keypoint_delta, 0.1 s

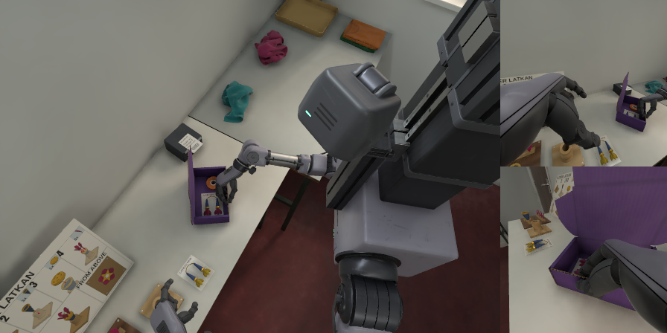R -6 1188 510, 8 79 -61, -99 0 -14, 0, tips 15 38 124, 21 52 125, 5 52 125, -11 52 122, -29 51 109. L -121 953 127, 18 76 62, 81 25 -54, 51, tips 15 -1 125, 25 -91 126, 5 -43 74, -11 -40 66, -27 -37 59. Base. Camera 1243, 6 87 49, 100 -7 0

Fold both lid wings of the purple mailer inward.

R504500489485500496485500500t502513496i499494497m500498499r500499500l499499500 L500500500496499503503501498t500500500i499500500m500500500r500500500l500500500 B500500500
